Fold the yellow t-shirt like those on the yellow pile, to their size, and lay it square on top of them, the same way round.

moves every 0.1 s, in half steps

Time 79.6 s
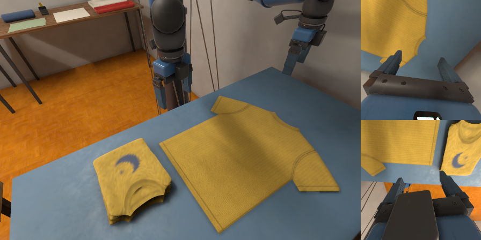C545 R491594364500600500431500428094e481561439 L590591396500600500569500572094e568545472

hold
B500497498
B499490492
B498480484
B497471476
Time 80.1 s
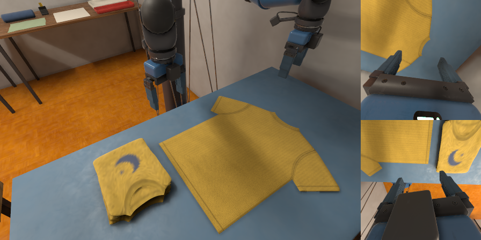C545 R483594362499600499429499430094e476561437 L583591391499600500571501570094e565545468

B496463470
B495457466
B495454463
B495454461
B494455462
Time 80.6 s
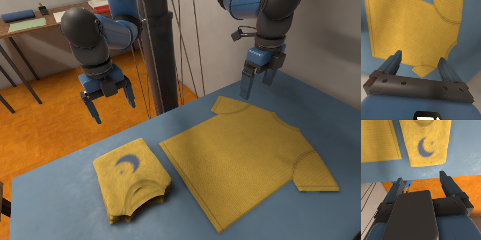C545 R444595349500600500420500441094e450561427 L547591364500600500580500560094e542545445

B495458466
B496464470
B497471476
B498479483
B499489491
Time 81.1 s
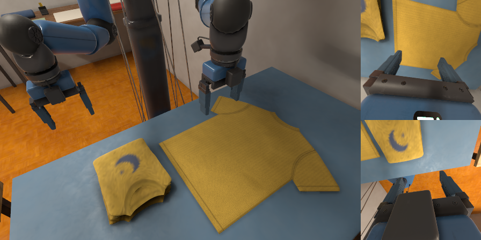C545 R418595345500600500415500448094e429561421 L523591351501600500585499552094e522545430

hold
hold
hold
hold
hold
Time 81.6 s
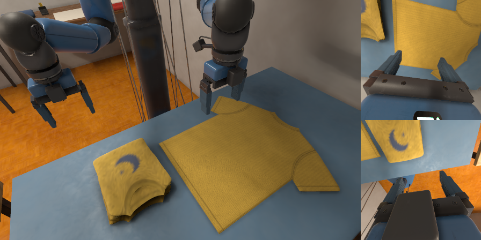C545 R419594346500600500414499448094e428561421 L523591351500600500585500552094e521545430

R495502498500500500497 L495500498500500500497
R503502501500498500500 L498500505500502500500
R512500505500496500493 L504500513500504500493
R521500507500492500500 L508502525500508500500
R528502511500490500497 L511506535500510500490
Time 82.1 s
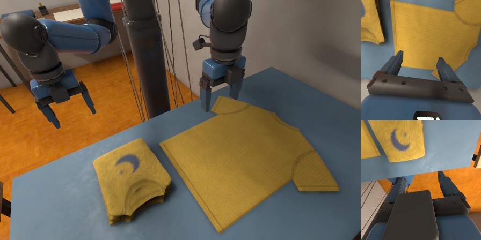C545 R421595346500600500417500445084e428561422 L523592355500600500588500548083e521547432

R533504513500486500500 L509508545500514500500
R539506512500482500496 L508508552500518500497
R545508513500480500500 L512510559500520500500
R549510518499478498497 L515514566502522499497
R555512517499474498500 L515516571502524499500
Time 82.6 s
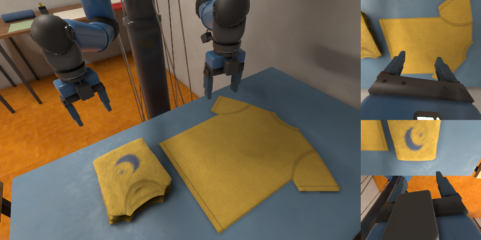C545 R433597350500600499428500430077e428561427 L526595370500600500595500531077e522554446

R558514518500472500497 L517518574500526500496
R559518520502470499500 L516520577500530500500
R559520520502468499496 L516522577500532500497
R558522518499468498500 L516526577502532499500
R557524516499468498497 L515530575502532499496
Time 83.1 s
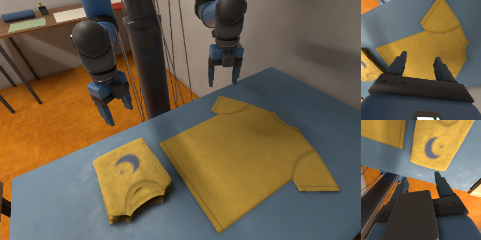C545 R450603355500600500452500412067e427561430 L531601392500600500600500502066e522560467

R555526517500466500500 L516530572500534500500
R555530515500464500496 L517532570500536500497
R550532515501464497500 L515536566502536499500
R547534514501464497497 L513538563502534499496
R544536512499464498500 L513538556500534500500
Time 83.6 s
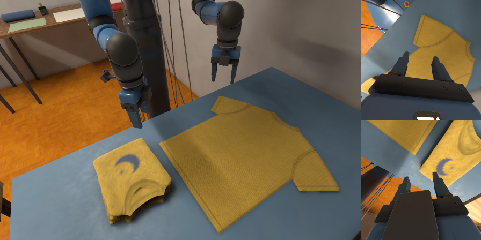C545 R464612360500600500485500401060e426561430 L535611410500600500595500469059e520561486

R539538512500464500497 L513540552500536500497
R534538510500466500500 L511542548500536500500
R531540509499466498496 L510542542500534500497
R528540506501468497500 L509542536500532500500
R525540505502468499497 L509542531499530498496
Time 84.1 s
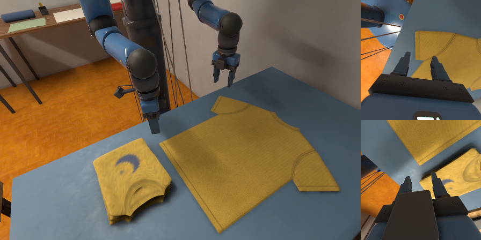C545 R473623362500600500517500401050e427561428 L538622422500600500580500440049e516560497

R520540504500470500500 L507542528499530498500
R515540504499472498496 L504540522500528500497
R513536503499474498500 L504538518502526499500
R510534502500476500497 L504534513500524500496
R507532501500480500500 L504530512500520500500
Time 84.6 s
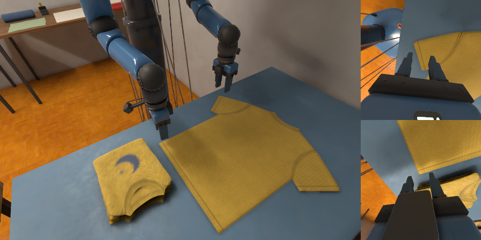C545 R477633363500600500541500409043e428561425 L539633427500600500562500422042e514559501

R506528499499482498496 L503528510500518500497
R504522500499484498500 L503524505500516500500
R503518501500488500497 L502520504499512498496
R501512502500492500500 L501512502499508498500
R500508500500494500500 L501508502500504500500
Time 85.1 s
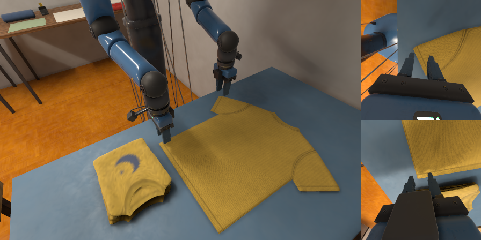C545 R477639363500600500552500415036e429561424 L540638428500600500553500415035e514559501

hold
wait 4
R501500502
hold
hold
hold
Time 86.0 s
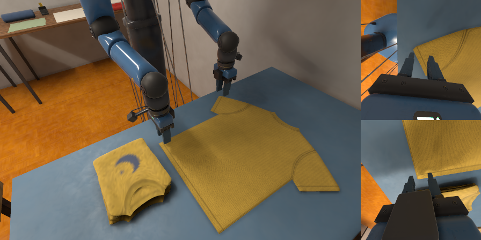C545 R478639363500600500553500415036e429561424 L540639428500600500553500415035e514559501

R500502500 L500504500
R499508498 L500508500
R501514497 L500514500
R501518497 L499518498
R500522496 L499522498500502500500
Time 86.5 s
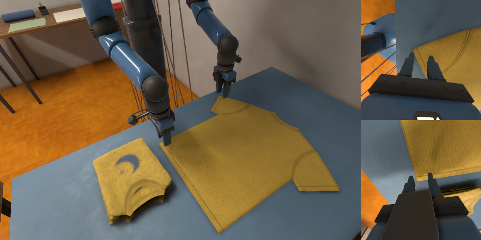C545 R478642362500600500553500415036e430561423 L540642428500600500553500415035e514559500

R500524496498500501500 L501526497
R500524496 L502526499
R501520497 L500522500
R501514497 L500514500
R501510497 L500510500
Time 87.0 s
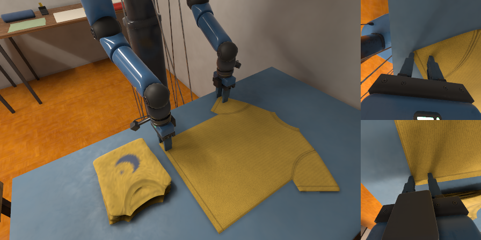C545 R478648361500600500553500415036e432561421 L540648428500600500552500415035e515560498

hold
L500502500
hold
hold
R498504501500500500496 L500502500500500500496
R498504501500500500490 L500504500500500500490
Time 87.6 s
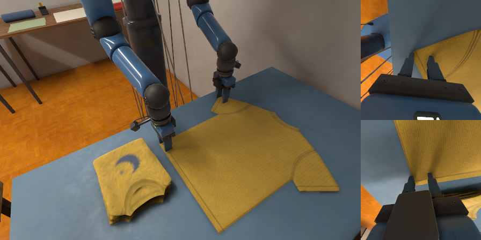C545 R478648361500600499553499415036e432561421 L540648428500600500552500415035e515560497

R500504500 L501504497500500500490
R501504497503500501490 L503504496500500500490
R503504496 L503504496501500502493
R504504494 L503504496501500502492
R503504496500500500492 L504504494500500500500
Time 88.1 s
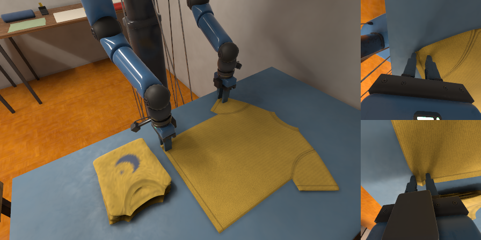C545 R478648360500600500553500415026e433561419 L541648427500600500552500415025e515560496

R503504496500500500490 L504504496500500500490
R503504496501500502490 L503504496
R502504495 L503504496500500500492
R502504495 L502504495500500500492
R503504496502500499492 L503504496
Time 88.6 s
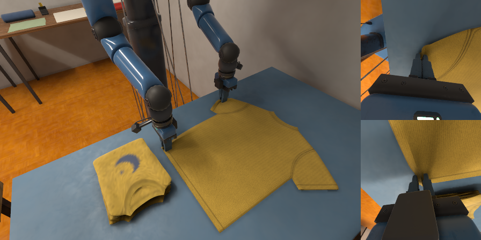C545 R479648359500600499553500415010e434561418 L541648426500600500552500415006e515560495

R504504496500500500492 L504504494500500500495
R502504495 L505504493
hold
R501504497502500499495
hold
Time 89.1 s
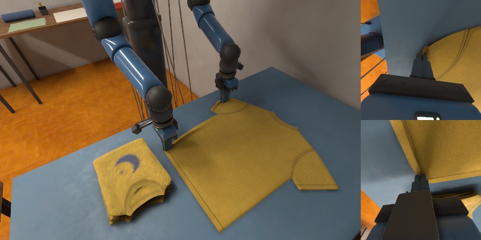C545 R480648358500600500553500415004e434561417 L542648425500600500552500415004e516560494

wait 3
R500502500 L500502500
L500500500
R499500503 L498498501
R498496505 L497494504
R498496505 L498492505
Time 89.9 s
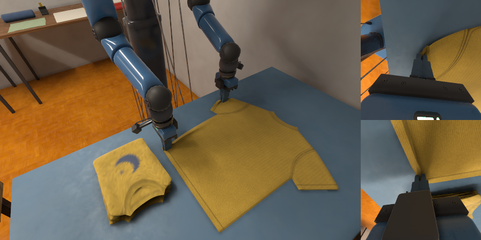C545 R480647358500600500553500415004e434561418 L542647425500600500552500415003e515560495

R497494508 L497492508
R495492512 L496492511
R493494517 L495490516
R494494519 L492490520
R492494524 L492492524
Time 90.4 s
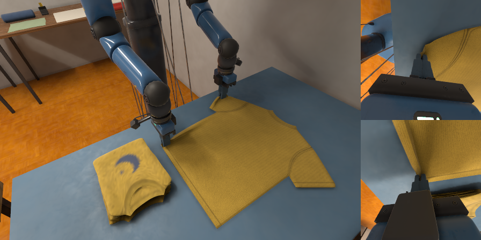C545 R478646362500600500553500415004e431561421 L540645429500600499552500415003e514559499

R489494528 L490494530
R487496533 L487494533
R487496538 L487494536
R485496541 L487496540
R485498541 L486498543
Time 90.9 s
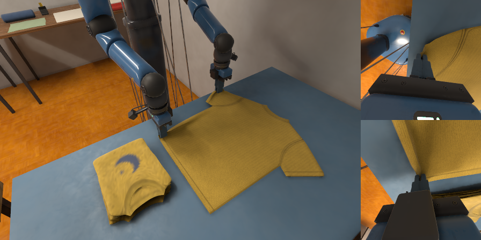C545 R475645372500600500553500415004e425561429 L537644439500600500552500415003e510557508

R486500543 L484498544
R486500543 L484498544
R485500541 L486498543
R486500538 L487500540
R488500535 L487500533
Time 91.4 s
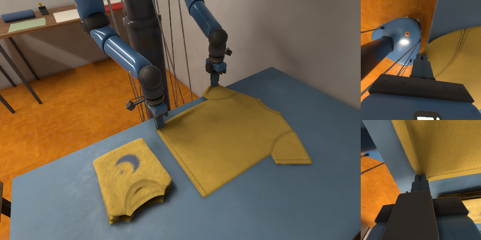C545 R471645383500600500553500415004e417560436 L533643450500600500552500415003e506552517

R490500530 L489500528
R493500521 L495500521
R495500512 L497500513
R496500506 L498500505
L499500503502500499500
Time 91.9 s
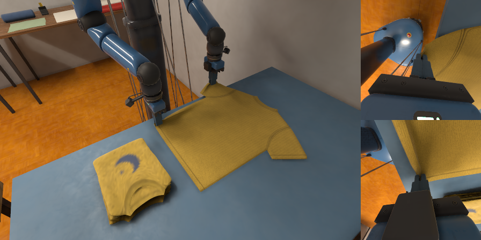C545 R469645388500600500553500415004e414559439 L532643454500600500552500415003e504550521

hold
hold
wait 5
L501498502
R500498500 L501494502
R500496500501500502500 L500490500
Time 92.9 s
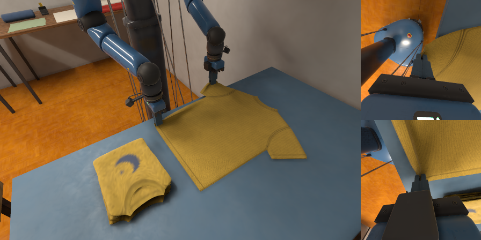C545 R469644387500600500553500415004e414559439 L532643454500600500552500415003e504550521

R500496500 L499486498501500502500
R502496499503500501500 L501482497
R502494499504500503500 L503478496503500501500
R501492497504500503500 L504474494
R501492497504500503500 L506470490503500501500
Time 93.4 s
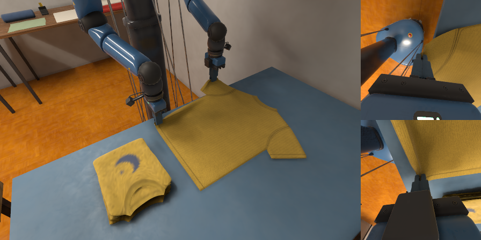C545 R469643387498600502553503415004e415559438 L532637453499600501552501415003e504550521

R503492496504500503500 L507468487
R504490494505500502500 L510468484504500503500
R503490492506500504500 L513466478
R504490491506500504500 L517466471504500503500
R506490490504500504500 L520466468
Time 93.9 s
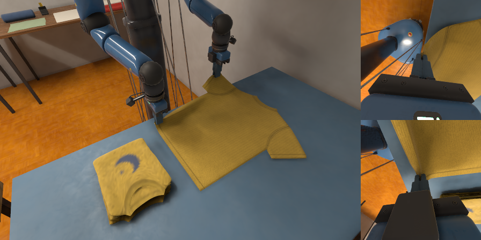C545 R470641386496600507552508415004e418560436 L535629449498600503552504415003e504552517

R507490487504500504500 L523468462504500503500
R507492487506500504500 L528470457
R510492484506500504500 L529472452505500502500
R512492483507500505500 L531478446
R512494483507500505500 L534482443504500503500
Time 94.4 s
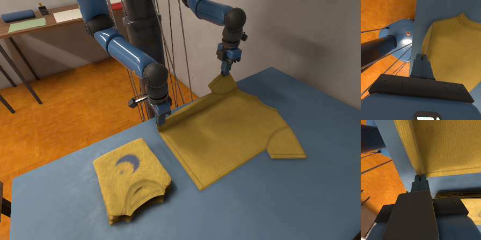C545 R473638382492599512552515416004e424561430 L543620436496600507552508415003e510558503

R511496481506500504500 L538488441504500503500
R513498480506500504500 L538492438504500503500
R513498480507500505500 L538498436504500503500
R511500481507500505500 L538504436503500501500
R511502481506500504500 L537512439503500501500
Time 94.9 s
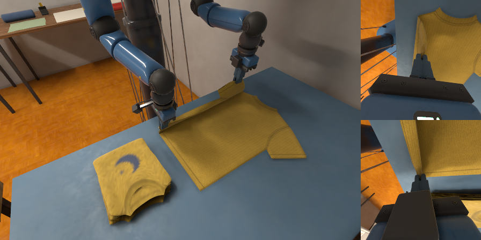C545 R476638376488597519551522417004e431561423 L553619419493599511551512415003e520561483

R511502481506500504500 L536516442504500503500
R512502483506500504500 L533520445504500503500
R510504484506500504500 L530524449503500501500
R509506487506500504500 L527530455503500501500
R507506487506500504500 L523532462503500501500
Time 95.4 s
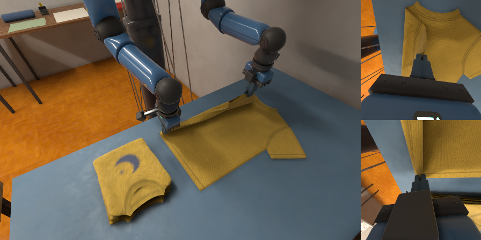C545 R479639372485596524550529419004e437560415 L562626404491599514551517416003e529559465

R506508490506500504500 L521532467503500501500
R504508491506500504500 L519532470
R504508494504500503500 L515532477501500502500
R502508495504500503500 L511532481503500501500
R503506496504500503500 L509530487
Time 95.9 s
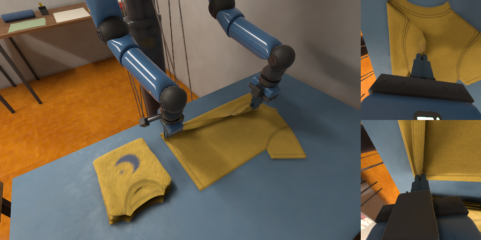C545 R480641370482594529549534420004e442559409 L567634397490598517551520416003e536556454

R503506496504500503500 L506528490501500502500
R501506497504500503500 L504526494501498502500
R500506500 L502522495
R500504500503500501500 L501518497502500499500
R502502499503500501500 L500514500
